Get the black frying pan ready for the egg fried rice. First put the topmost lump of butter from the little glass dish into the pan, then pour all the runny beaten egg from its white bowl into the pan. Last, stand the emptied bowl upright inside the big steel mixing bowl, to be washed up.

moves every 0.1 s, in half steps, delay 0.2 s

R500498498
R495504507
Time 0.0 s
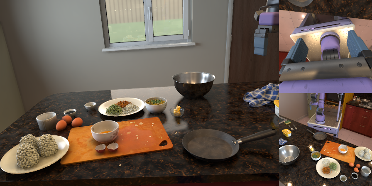C519 R598532414499600500597501525094e620450317

R487514520500502500493
R474526539500506500500
R465534555500508500494
R457544570500508500500
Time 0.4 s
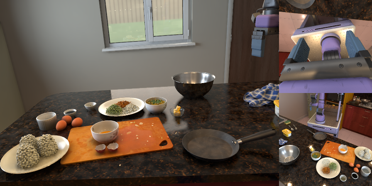C519 R595535419499600500597501523087e618448324

R454548575502510500494
R453550579502510500500
R453550579500510500494
R451550581500510500500
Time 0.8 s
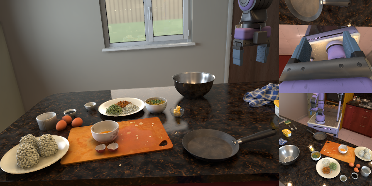C519 R585545435500600500599500517075e612446347

R451550581502510502494
R451550579502510502500
R451550579502510500494
R451550579502510500500
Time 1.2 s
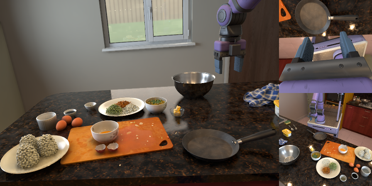C519 R575556453500600500600500509063e605449371

R453550581502510500494
R453550581500510500500
R453548579500510500495
R451550581502510502500
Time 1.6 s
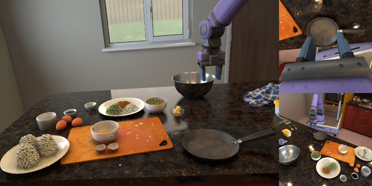C519 R564568471500600500600500501051e596457392

R451550581502510502494
R453550579502510500500
R454552577502508500497
R454556577500508500500
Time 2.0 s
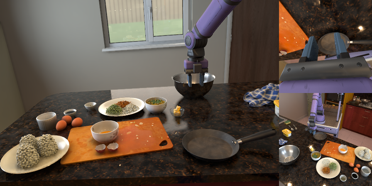C519 R553579489500600500600500494040e587469410

R456562574500506500500
R460564566502504500500
R467564556
R475552543502502502500
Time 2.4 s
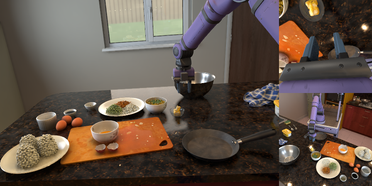C519 R544593505501600499599499489037e579485425

R483536529
R491518516
R497506505
hold
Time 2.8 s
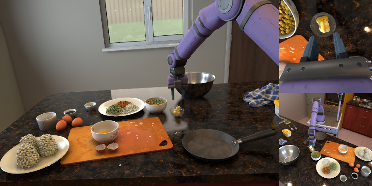C519 R540602512500600500599500488037e576495432

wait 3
R501496496
R501494496
hold
hold
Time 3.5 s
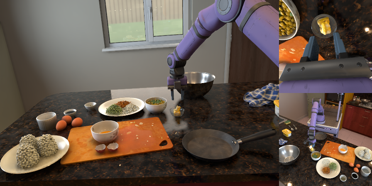C519 R540602512500600500599500488037e576494432

R500500498500500500497
R500510498500502500496
R501524496500504500500
R501538496500506500500
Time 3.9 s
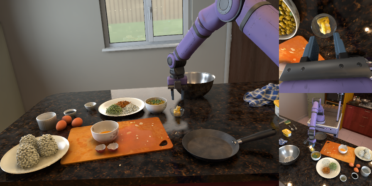C519 R540602512500600500599500488033e575495432

R501544496500506500500
R502540498500504500500
R502534498500502500497
R500528498500502500496
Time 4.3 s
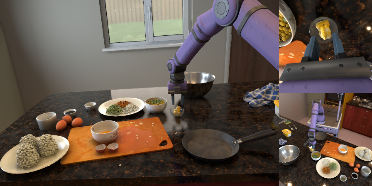C519 R540611511500600500599500484033e574499435

R500520498
R502510498500500500497
hold
R500496498500500500497
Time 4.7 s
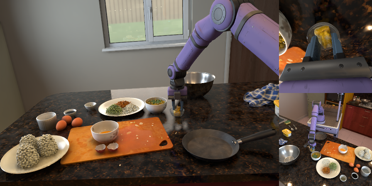C519 R540617511500600500599500483026e573502436

R500496498
hold
hold
hold
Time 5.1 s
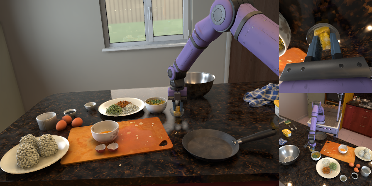C519 R540617511500600500599500483023e573502436

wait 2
R500496498
R500484498
R500470498500500500497
R502458498500500500496
R502450498
R502454498
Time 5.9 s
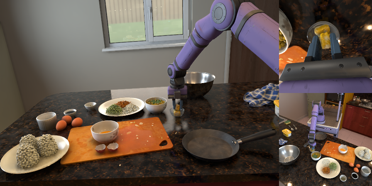C519 R540613511500600499599500483020e574499435

R500468498
R500482500
hold
hold
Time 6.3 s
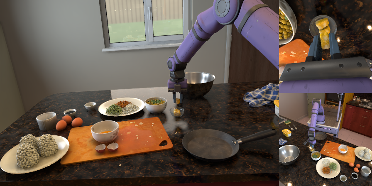C519 R540605511500600500599500483020e575496433

hold
R505496481
R509492460
R514490437
R519490420500502500500
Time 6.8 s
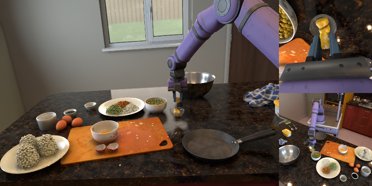C519 R541604509500600499599500483020e575493430

R522492405
R523494397500504500500
R522496393500504500500
R525498394500506500500
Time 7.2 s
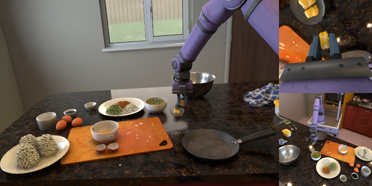C519 R545603491500600500598500482020e577481420

R525500396500506500500
R525500394500504500500
R524500392500504500500
R524500392500506500500
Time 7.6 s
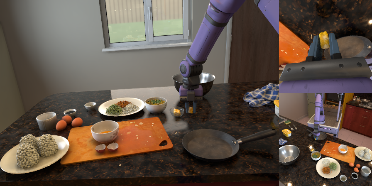C519 R550603469500600500598500478020e579471409

R523506397500506500500
R524514401
R518536418498504500500
R514560439
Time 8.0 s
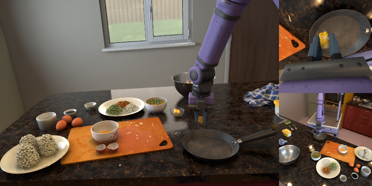C519 R555605446500600501597501474020e580464399

R509566468
R504558487
R499542496
R500528498500500500540
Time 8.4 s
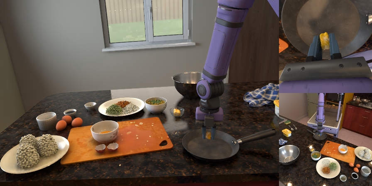C519 R558617436500600500596500473020e575470405

R500512498500500500540
R500502498500500500540
R500498498500500500531
hold
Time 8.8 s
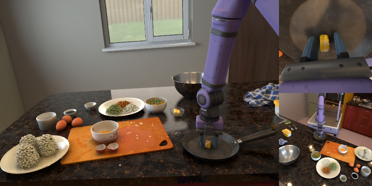C519 R557622436500600500596500473059e573473408

hold
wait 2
R500480500
R500456500
R498430498
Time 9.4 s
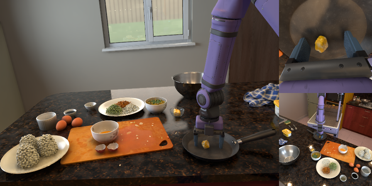C519 R557622436500600500596500473080e574472407

R492414499500502500495
R466414506496502501500
R439428512492502503490
R414454517491504506500e496500499
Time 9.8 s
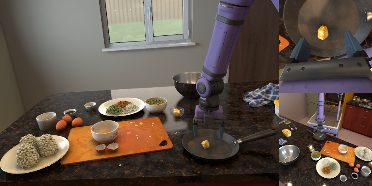C519 R556607436500600500596500472075e580463395

R398478519489504506494
R392492520487504506500
R390496519487506508493
R392496518487506508500
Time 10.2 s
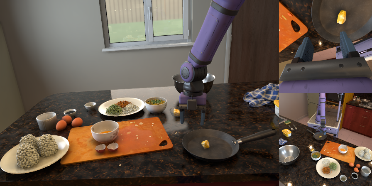C519 R536598440496600492595501470063e576465397

R392496520487504506494
R392496520487504506500
R390496521487506508494
R392496520489506508500
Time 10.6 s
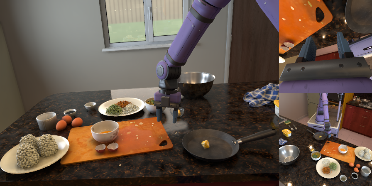C519 R513597445491598482594503466050e566474404

R394496520489504508494
R392498520487504508500
R394500520489504508500
R402506519493504505500
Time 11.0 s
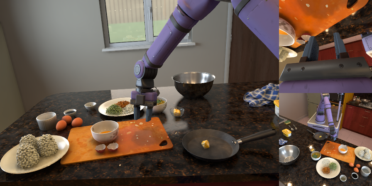C519 R489597450485595473593504462038e556485411

R414510517494502503500
R437512513
R459510507500502502497
R481504505
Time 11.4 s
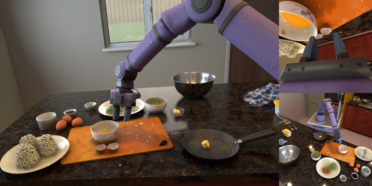C519 R468599454482593468592504460038e546498416

hold
hold
R502498498
hold
